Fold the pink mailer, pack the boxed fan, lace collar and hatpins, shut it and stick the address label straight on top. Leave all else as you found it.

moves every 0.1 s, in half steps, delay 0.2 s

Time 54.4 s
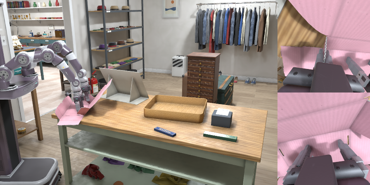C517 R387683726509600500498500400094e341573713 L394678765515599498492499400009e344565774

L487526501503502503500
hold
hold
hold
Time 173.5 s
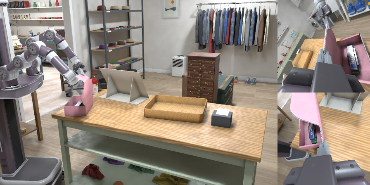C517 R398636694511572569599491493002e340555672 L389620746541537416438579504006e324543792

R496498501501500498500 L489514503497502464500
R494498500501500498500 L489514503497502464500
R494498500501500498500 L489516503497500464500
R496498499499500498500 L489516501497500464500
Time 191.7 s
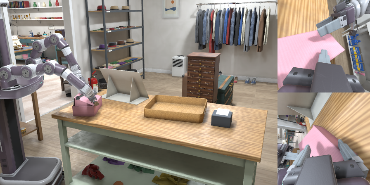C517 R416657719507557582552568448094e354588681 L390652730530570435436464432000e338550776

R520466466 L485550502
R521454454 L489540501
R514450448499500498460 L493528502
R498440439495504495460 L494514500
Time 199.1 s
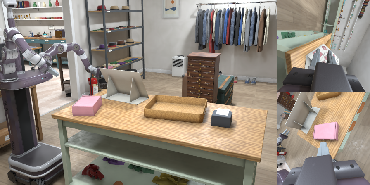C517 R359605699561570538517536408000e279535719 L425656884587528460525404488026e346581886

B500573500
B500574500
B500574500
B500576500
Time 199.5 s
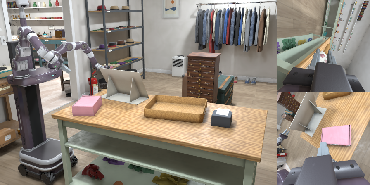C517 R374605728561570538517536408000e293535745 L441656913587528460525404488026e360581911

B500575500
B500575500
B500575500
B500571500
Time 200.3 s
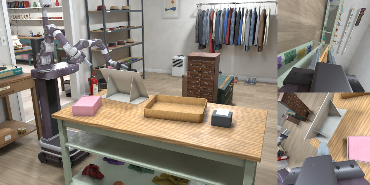C517 R403605783561570538517536408000e322535800 L470656968587528459525404488026e389581966

B500556500
B500551500
B500546500
B500540500
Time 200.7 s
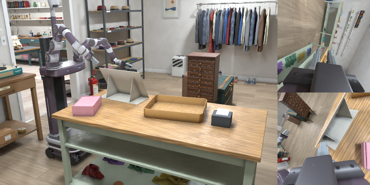C517 R414605802561570538517536408000e334535822 L480656987587528459525404488026e401581988

B500535500
B500530500
B500523500
B500516500
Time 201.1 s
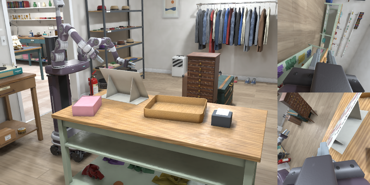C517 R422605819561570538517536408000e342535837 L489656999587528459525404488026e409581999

B500510500
hold
B500504496
B500507490
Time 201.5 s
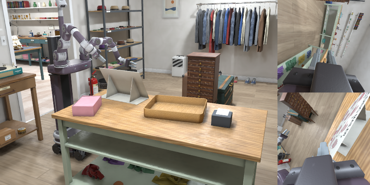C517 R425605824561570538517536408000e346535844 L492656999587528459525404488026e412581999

B500514482
B500519475
B500525469
B500530462
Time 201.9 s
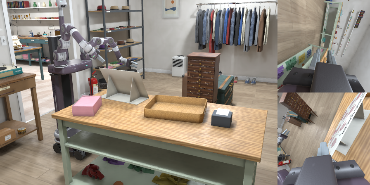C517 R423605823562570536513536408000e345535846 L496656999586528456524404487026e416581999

B500535455
B501539450
B501544444
B501549438
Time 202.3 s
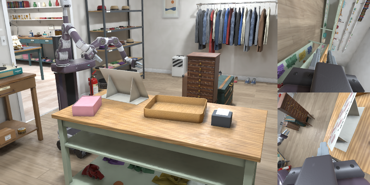C517 R417605824566570529502536407000e342535855 L511656997580528447523404484026e430581999

B501553433
B502557428
B502558425
B502561422
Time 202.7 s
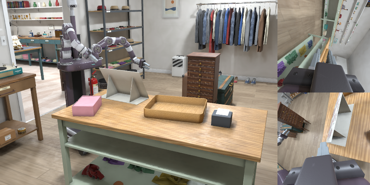C517 R407605826570570516485536408000e339535869 L531656978569528433519404480026e454581999

B503564418
B503567415
B503568413
B503570412
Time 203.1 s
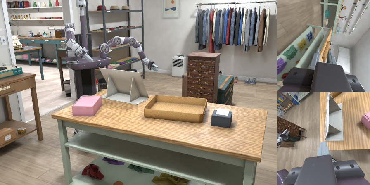C517 R395605830572570500465536414000e339535887 L551656950552528419514404477026e482581996

B504570412
B504569411
B504569411
B503567414
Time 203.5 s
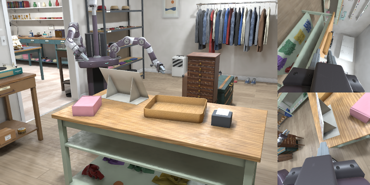C517 R385605838569570481444536425000e345535907 L566656915529528408508404474026e510581977

B503567415
B503564418
B502563419
B502560423
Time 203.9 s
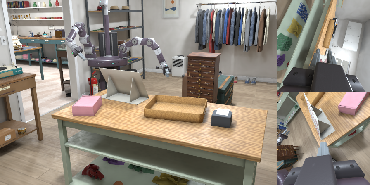C517 R376605848563570465427536442000e354535926 L570656878506528404501404472026e531581952

B502558427
B502554431
B501549437
B501545442
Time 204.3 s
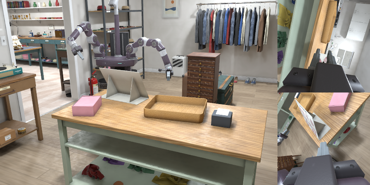C517 R371605859553570452416536459000e367535939 L567656845485528405495404473026e545581925

B501542447
B501537454
B500532460
B500526466
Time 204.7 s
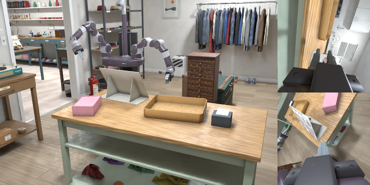C517 R368605867545570444411536473000e378535948 L559656822469528409491404474026e551581903

B500521473
B500515480
B499510488
B500505495
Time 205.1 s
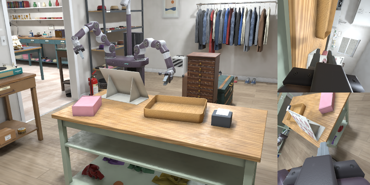C517 R368605872539570440408536482000e386535952 L554656809461528412488404475026e553581889

B500504499
B499509500
B498517500
B497525500
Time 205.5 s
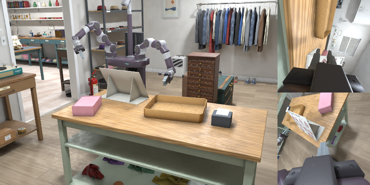C517 R368605873538570439408536483000e388535952 L553656807460528413488404475026e554581886

B497533500
B496540500
B496547500
B495552500
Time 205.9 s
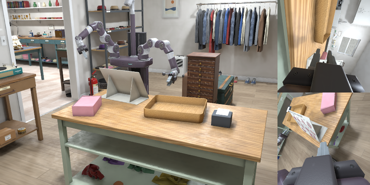C517 R378605869538570439408536483000e397535949 L564656802460528413488404475026e563581882

B494557500
B494562500
B494566499
B493569499
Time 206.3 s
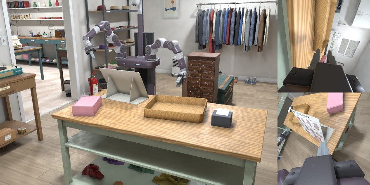C517 R399605860538570439408536483000e417535941 L584656794460528413488404475026e583581874

B493571500
B493573500
B493574500
B492575500
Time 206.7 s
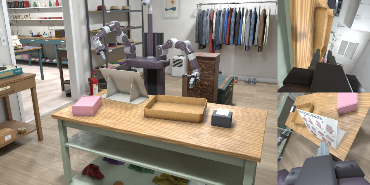C517 R426605849538570439408536483000e443535930 L611656783460528413488404475026e609581863

B493572500
B493571499
B493567499
B494563500
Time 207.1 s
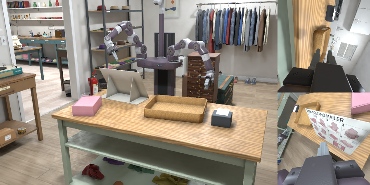C517 R455605837538570439408536484000e472535918 L640656771459528413488404475026e638581851

B494560500
B495555500
B495549500
B496543500
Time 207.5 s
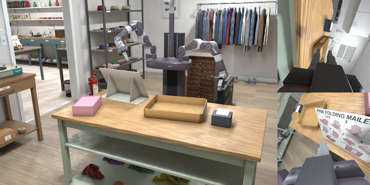C517 R479605827538570439408536484000e496535908 L664656761459528413488404475026e663581841

B496536500
B497529500
B498521500
B499514500
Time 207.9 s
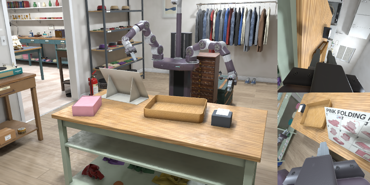C517 R494605821538570439408536484000e514535901 L679656754459528413488404475026e680581834

B499506500
hold
hold
hold
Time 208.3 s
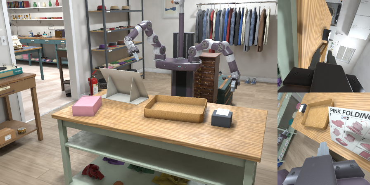C517 R500605819538570439408536484000e520535898 L685656752459528413488404475026e686581831

hold
hold
B506500500
B517500500
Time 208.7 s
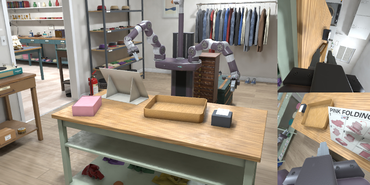C517 R499605819538570439408536484000e520535898 L684656752459528413488404475026e686581831

B530500500
B542500500
B552500501
B558500501
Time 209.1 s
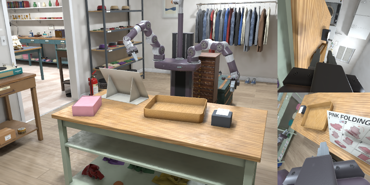C517 R496604812538570439408536484000e517535893 L681655746459527413488404476026e683581826

B562500500
B562500500
B559500501
B552499501
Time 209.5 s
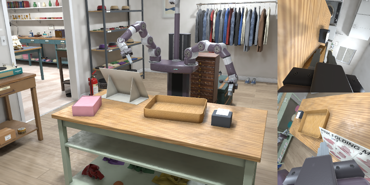C517 R484605789538570439408536484000e506535872 L669656723459528413488404475026e672581805

B544499500
B533500500
B520500500
hold
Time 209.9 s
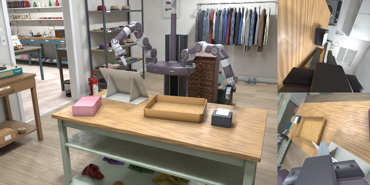C517 R474605771538570440408536483000e495535853 L659656705460528413488404475026e662581786

hold
hold
hold
hold
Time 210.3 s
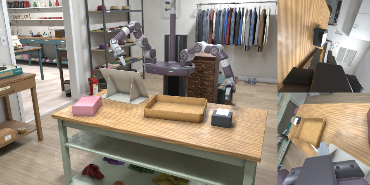C517 R473604769538570439408536483000e493534848 L658656703460527413488404475026e659581782

hold
hold
hold
L483512471493500502500
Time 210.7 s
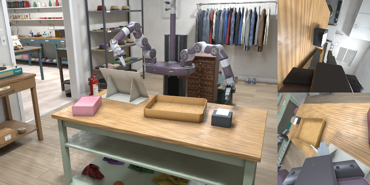C517 R473605768538570440408536483000e493535848 L658656702460528413488404475026e659581781

L465528437488500505500
L457538422486502507500
L457536422486500507500
L459530429486500507500
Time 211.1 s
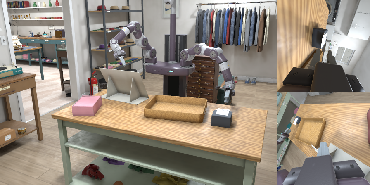C517 R473605769538570439408536483000e493535848 L654660694458522412490403480026e657588778

L463524436488500507500
L472514449491498504500
L479506461493498502500
L482500466
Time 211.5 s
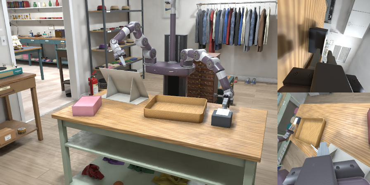C517 R473605769538570439408536483000e493535848 L646667679456513411495401488026e650606771

L483498471
L489496480
hold
hold
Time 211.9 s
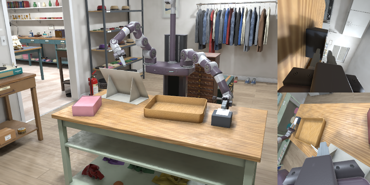C517 R473605769538570439408536483000e493535848 L642668672457511411495401490026e646614770

L499496502498498499474
L499496502
L499496504500500500500
hold
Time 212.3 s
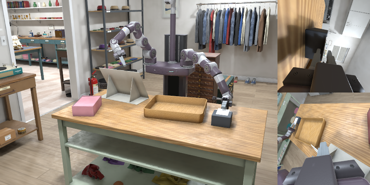C517 R473605769538570439408536483000e493535848 L642668671458510410495401491008e645615769

hold
hold
L499500504
L502490507
L505478514
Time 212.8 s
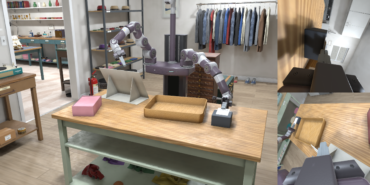C517 R473605769538570439408536483000e493535848 L642667671458510410496400491000e645614769

L510458523496500501500
L511444530493500502500
L512438532491502504500
L511442528491502504500
